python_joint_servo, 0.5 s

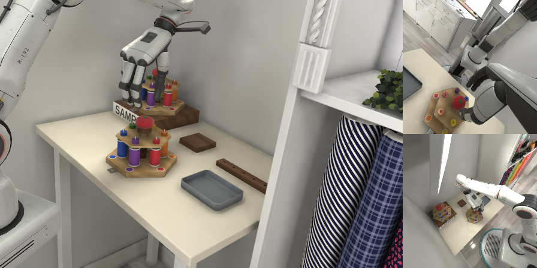R joints 12 29 73 -62 152 118, 529 -119 208, 0 0 -100, -97 24 0, 65, tips 21 23 177, 34 110 178, 9 110 178, -14 57 93, -31 55 84. Torso joints 481. Camera -412 -619 587, 86 30 -41, 37 -92 12
arm.servo_j([0.215, 0.511, 1.278, -1.089, 2.655, 2.064])
arm.gripper.move(0.065)
arm.move_thumb(0.021, 0.023, 0.177)
arm.move_index(0.034, 0.110, 0.178)
arm.move_middle(0.009, 0.110, 0.178)
arm.move_ring(-0.014, 0.057, 0.093)
arm.move_little(-0.031, 0.055, 0.084)
torso.move(0.481)

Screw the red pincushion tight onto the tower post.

arm.servo_j([0.216, 0.513, 1.293, -1.056, 2.616, 2.097])
arm.move_little(-0.030, 0.055, 0.084)
torso.move(0.535)
